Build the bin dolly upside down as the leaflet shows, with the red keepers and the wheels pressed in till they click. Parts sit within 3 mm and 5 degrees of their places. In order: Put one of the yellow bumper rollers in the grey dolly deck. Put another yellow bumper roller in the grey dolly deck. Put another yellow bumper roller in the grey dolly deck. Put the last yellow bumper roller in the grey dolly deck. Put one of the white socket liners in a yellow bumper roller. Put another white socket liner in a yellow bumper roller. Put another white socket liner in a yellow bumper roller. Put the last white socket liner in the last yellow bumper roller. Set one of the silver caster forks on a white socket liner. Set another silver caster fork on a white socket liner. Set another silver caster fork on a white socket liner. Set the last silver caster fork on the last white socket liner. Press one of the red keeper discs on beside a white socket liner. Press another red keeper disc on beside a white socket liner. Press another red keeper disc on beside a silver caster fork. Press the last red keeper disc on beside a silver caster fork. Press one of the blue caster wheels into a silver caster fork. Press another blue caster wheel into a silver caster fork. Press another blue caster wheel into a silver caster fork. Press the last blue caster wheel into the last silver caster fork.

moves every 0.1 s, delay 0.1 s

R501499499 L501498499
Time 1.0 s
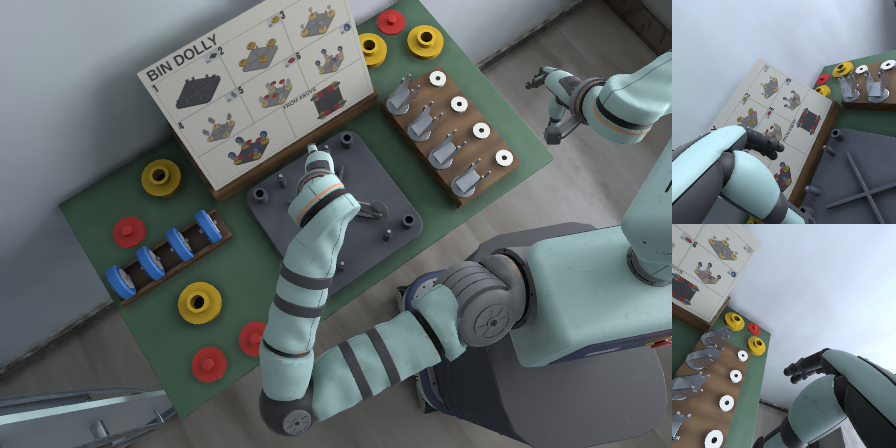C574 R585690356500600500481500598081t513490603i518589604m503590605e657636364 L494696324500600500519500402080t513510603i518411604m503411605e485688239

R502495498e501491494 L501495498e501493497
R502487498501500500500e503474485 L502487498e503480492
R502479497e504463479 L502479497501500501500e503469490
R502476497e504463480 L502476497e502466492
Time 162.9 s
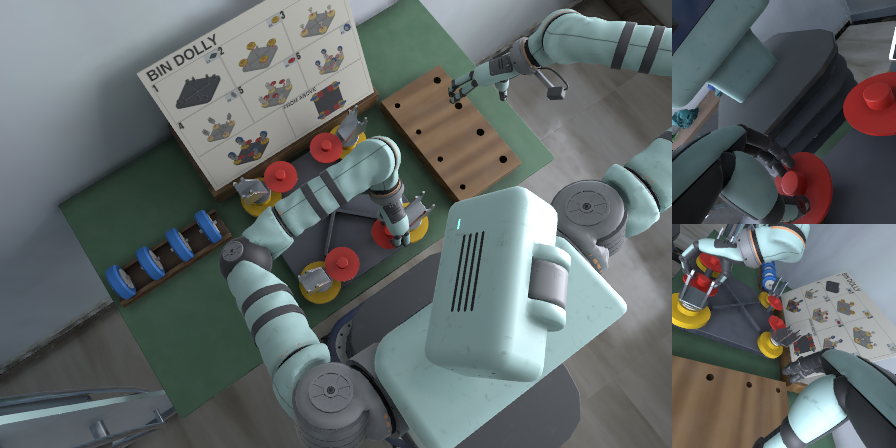C574 R569723381500600500400500500081t513489603i521589604m506589605e653657348 L527749318499600503443496582031t512483604i520439605m505439605e461714294

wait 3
R500499499e499499503 L500500499e502500498
Re498496505 Le504498496
R499499498e498493506 Le505495494
R500500498e497491507 Le506494492
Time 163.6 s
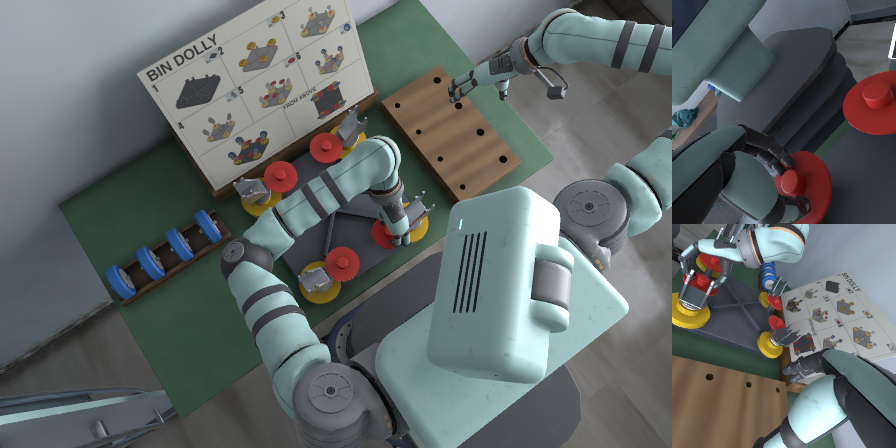C574 R569723381499600500400499500081t513489603i521589604m506589605e652657348 L527749319498600503443496582032t512483604i520438605m505439605e461713293

Re497490507 Le507493491
Re496489508 Le508492490
Re496488508 Le509491490
Re496488507 Le509491490
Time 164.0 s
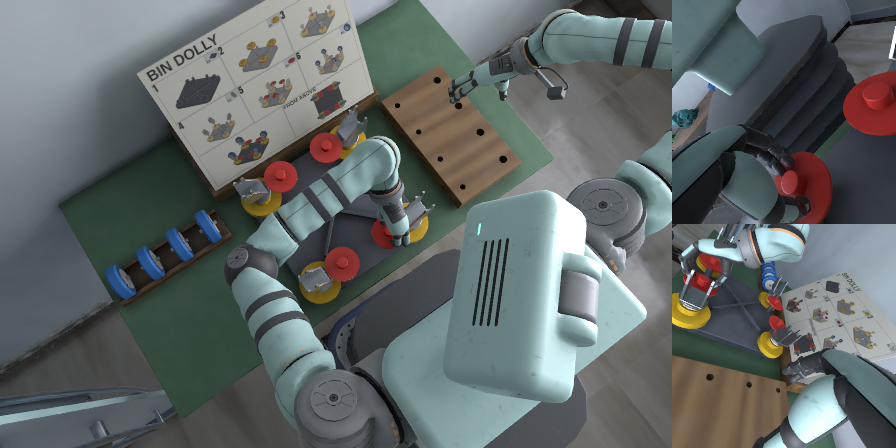C574 R569723381499600500400499500081t513489603i521589604m506589605e652652350 L527749318499600503443497582032t512483604i520438605m505439605e464710289

Re496489507 Le509491491
Re496489507 Le509491492
Re496490506 Le508491492
R499498498e496492505 Le507492494
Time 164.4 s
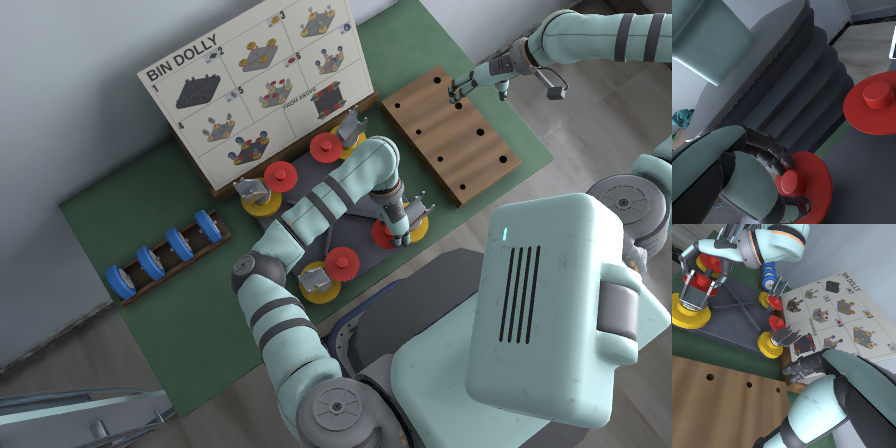C574 R569724381499600500400499500081t513489603i521589604m506589605e650646353 L527749318499600503443497582032t512483604i520438605m505439605e468706285

Re497494504 L500498498e506494495
R500498499 Le504496497
R500497499
hold
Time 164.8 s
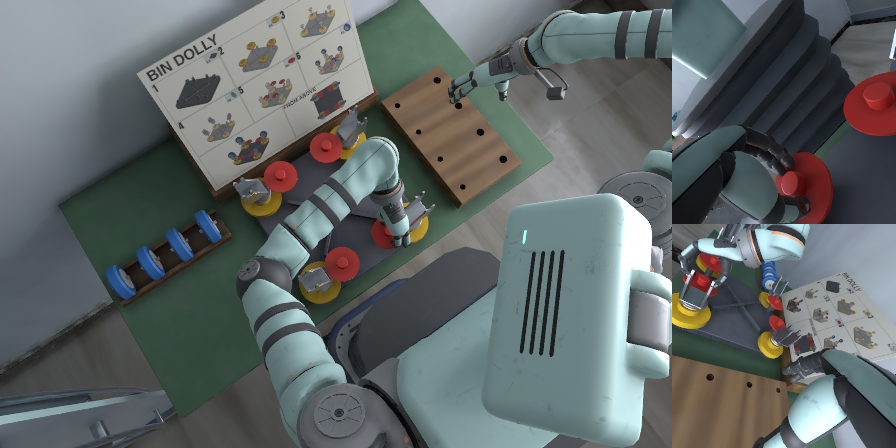C574 R569723381499600500400499500081t513489603i521589604m506589605e649643354 L527749318499600503443497582032t512483604i520439605m505439605e471703283

hold
hold
L499492499
L499485499
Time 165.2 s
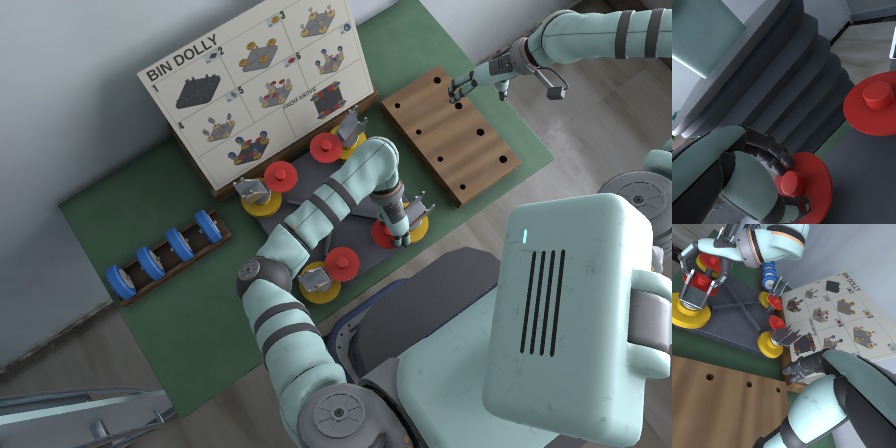C574 R569723381500600500400500500081t513489603i521589604m506589605e649643354 L527749318499600503443497582032t512483604i520438605m505439605e470703283

L495482498500497500500
L488482497500492500500t500503500i500497500m500496500
L477488496500483500500t500509500i500491500m500491500
L467495495500476499500t500514500i500486500m500486500
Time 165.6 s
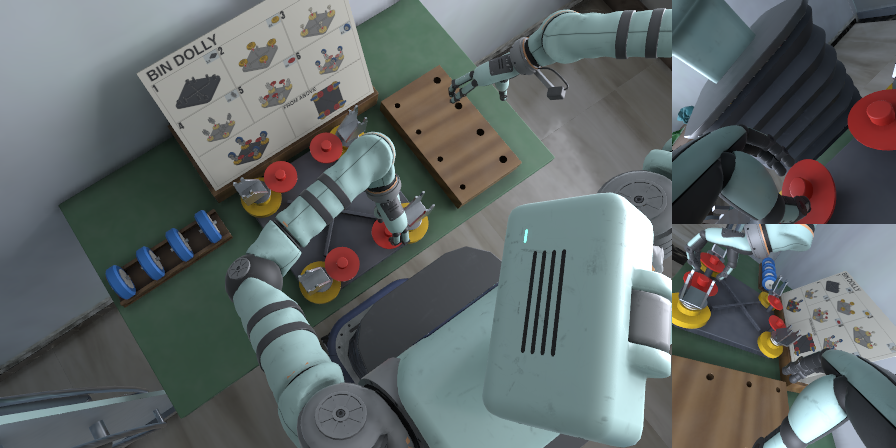C574 R570723381499600500400499500081t513489603i521589604m506589605e649643354 L525742318498600503438496578033t512483604i520438605m505438605e466699283

L461498494500473499500t500517500i500483500m500483500
L458499494499471500500t500518500i500483500m500482500e473506460
L458499494499470500500t501515499m500485500
L459499494500469500500i500492499
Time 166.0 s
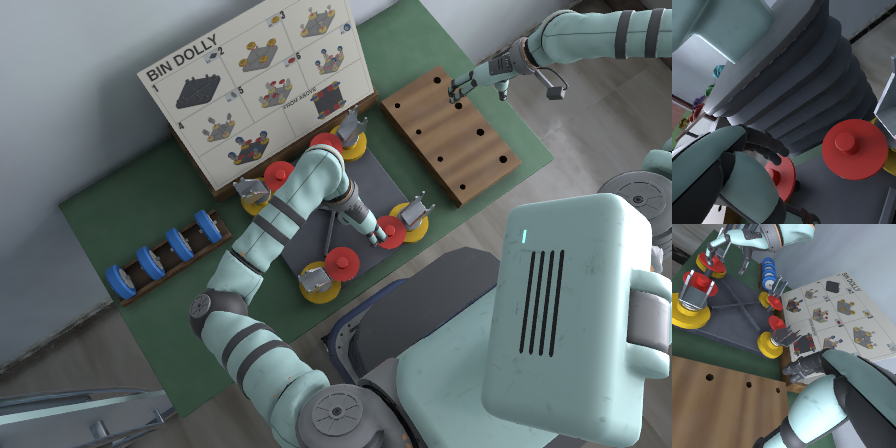C574 R569723381500600500400500500081t513489603i521589604m506589605e649643354 L508741316498600502412497547070t512502605i520418606m506419605e452701267

L459499494500469500500
L458499494500470500500
L458499494500470499500
L458499494500470499500
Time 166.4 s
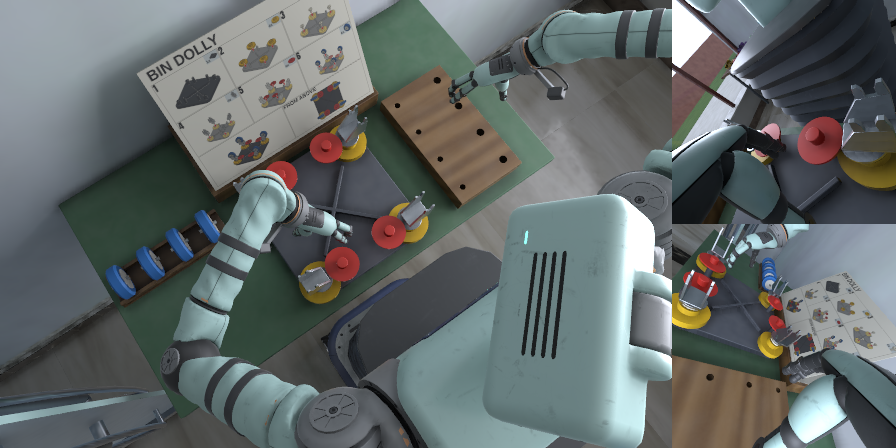C574 R569723381499600500400499500081t513489603i521589604m506589605e649643354 L490741314498600501400498502080t513510603i520412605m506410605e443701249

L458499494500470500500e493499464
L458499494500470500500e495499465
L459499493500470500500e496497468
L459499494501470500500
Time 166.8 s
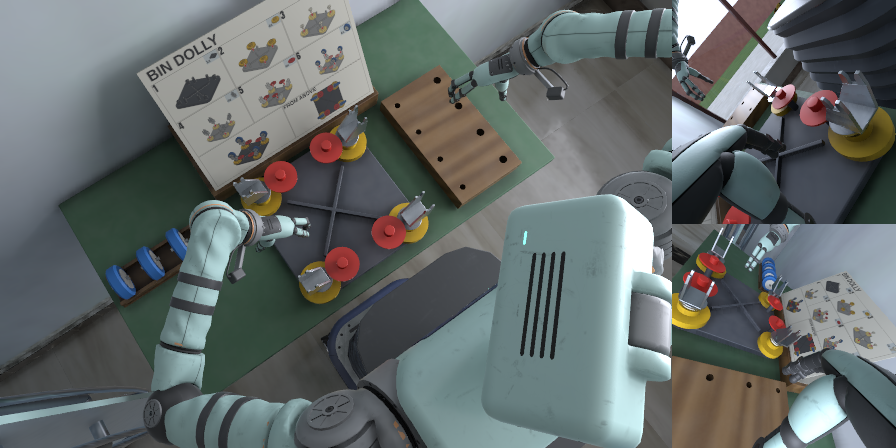C574 R569723381499600500400499500081t513489603i521589604m506589605e649643354 L471741311499600499410499456080t513510603i520412605m506410605e440701232

L458499494501470501500
L458499494500470501500
L459499494500470500500
L459499494501470500500
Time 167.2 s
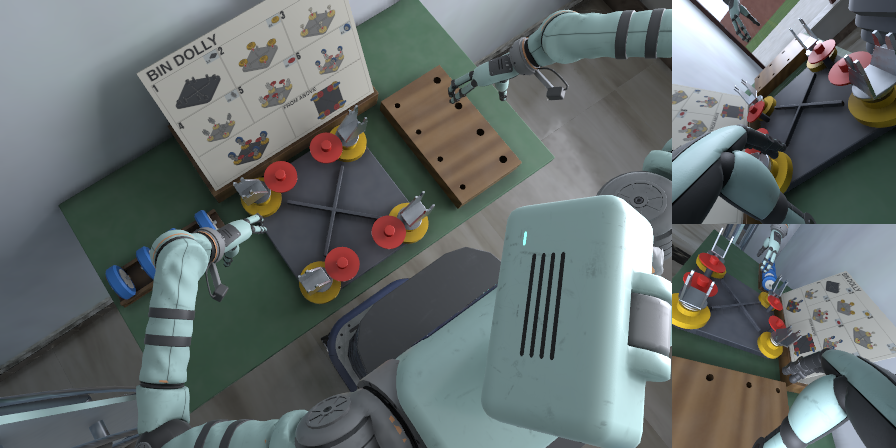C574 R569723381500600500400500500081t513489603i521589604m506589605e649643354 L452741309499600499440499420080t513510603i520412605m506410605e439698220

L459499495501470500500
L459498495500470500500e502499488
L459498494500470501500
L459499494501469501500
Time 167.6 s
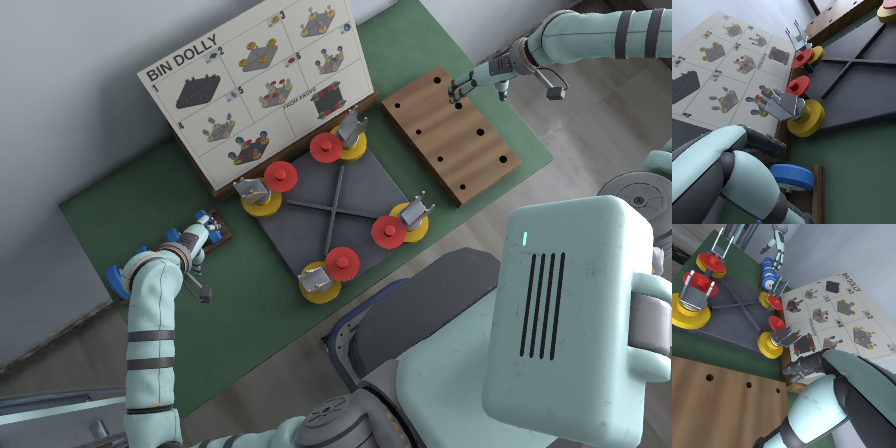C574 R569723381500600500400500500081t513489603i521589604m506589605e649643354 L434741307500600500482500402080t513510603i520412605m506410605e439696212

L459500495501469501500
L459502495500470500500
L461505495500471500500
L465508495500473501500
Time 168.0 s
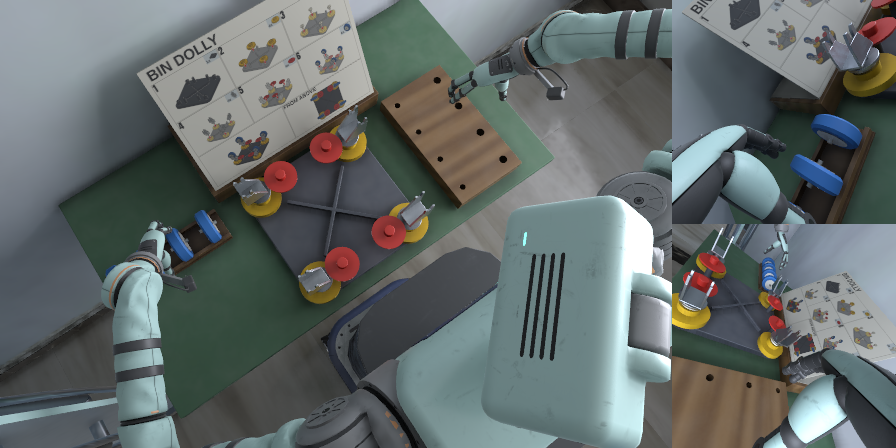C574 R569723381500600500400500500081t513489603i521589604m506589605e649643354 L415742304501600500528500404080t513510603i520412605m506410605e439696211

L475507496500480501500
L485504498500488501500
L493502499500494501500
hold
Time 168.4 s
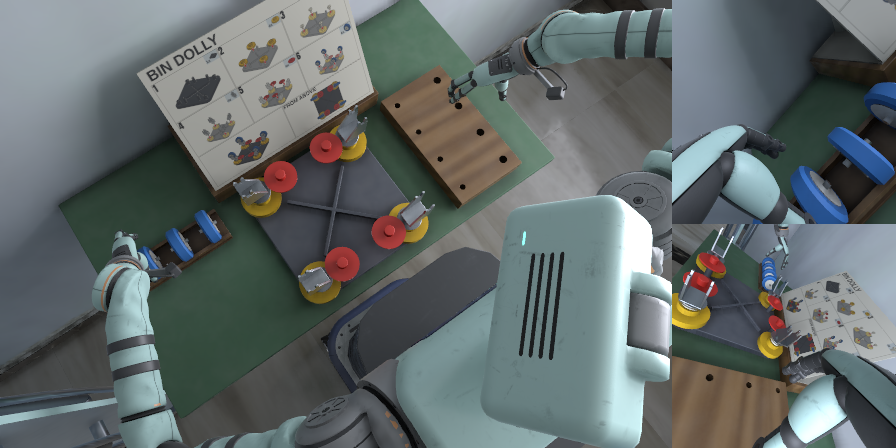C574 R569723381500600500400500500081t513489603i521589604m506589605e649643354 L403745303500600501556500417080t513510603i520412605m506410605e440698213

hold
hold
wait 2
L502498500
hold
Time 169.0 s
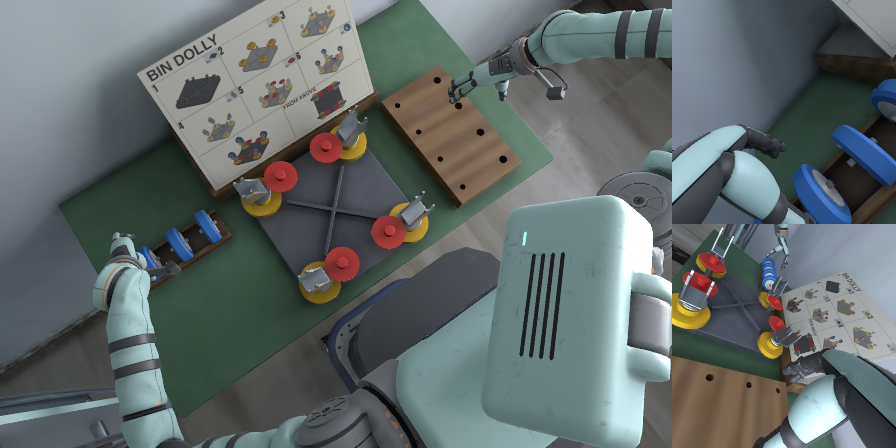C574 R569723381500600500400500500081t513489603i521589604m506589605e649643354 L402746303500600501558501418080t513510603i520412605m506410605e440699213

hold
hold
L500507499
L499516498499500500500
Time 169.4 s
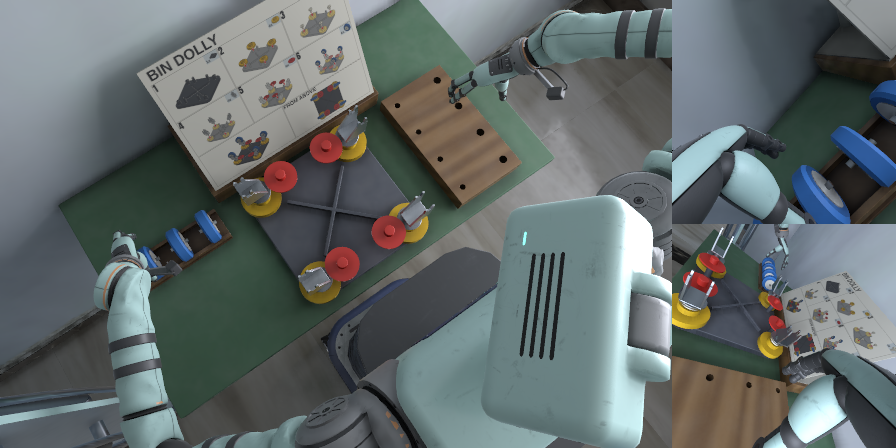C574 R569723381500600500400500500081t513489603i521589604m506589605e649643354 L403746303500600501558501418080t513510603i520412605m506410605e440699213

L500522499
L501524499t500498501i500503501m500503500
L500519499t500492501i500508501m500509500
L501513499t500489501i500511500m500512500
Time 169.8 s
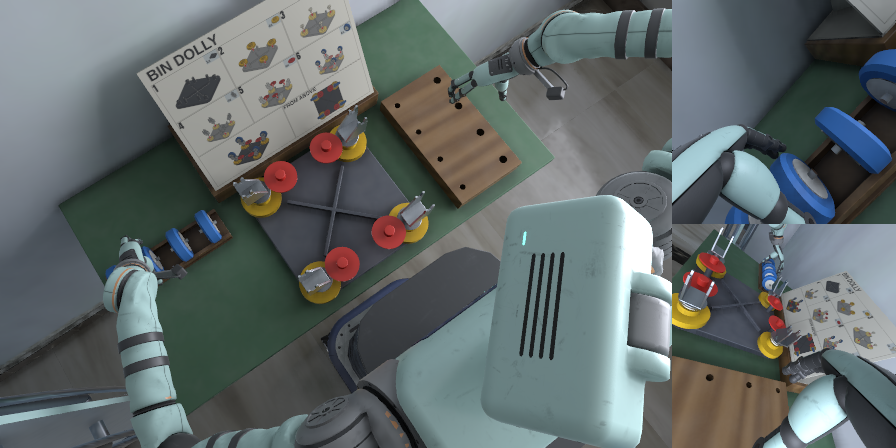C574 R569723381500600500400500500081t513489603i521589604m506589605e649643354 L403756302500600500558500418080t513510604i520414605m506412605e443703215

L501506499t500489501m500512500
Lt500494502i500497499m499500500
Lt501493502i500497500m500500501
Lt500492501i499503502m500506500
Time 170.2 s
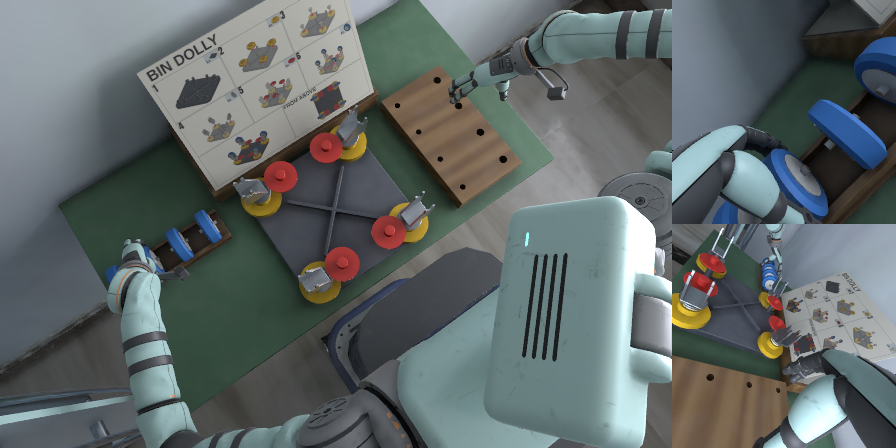C574 R569723381500600500400500500081t513489603i521589604m506589605e649643354 L403758302500600500558500418073t513503605i520417605m505418605e444704216

Lt500491501i500506501m500508500
L500497499t500490501i500506501
L501493499t500489501m500507500
L501485500t500488501i500505500m500508499
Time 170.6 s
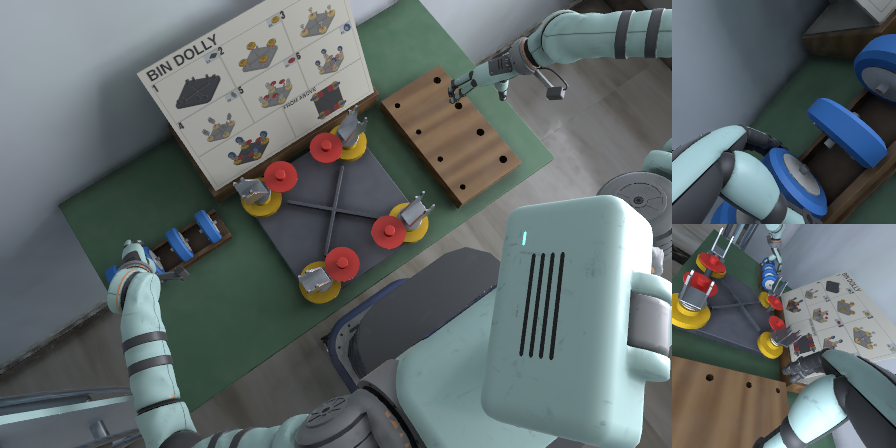C574 R569723381500600500400500500081t513489603i521589604m506589605e649643354 L402758302500600500558500418071t513503605i520419606m505420605e444704216

L501473500500501500500t500486501
L503463501500502500500t500485501i499506500m500509499
L510457506500508499500t500484501i499506501m500510500
L517455510500515499500t500483501i499507501e490483501
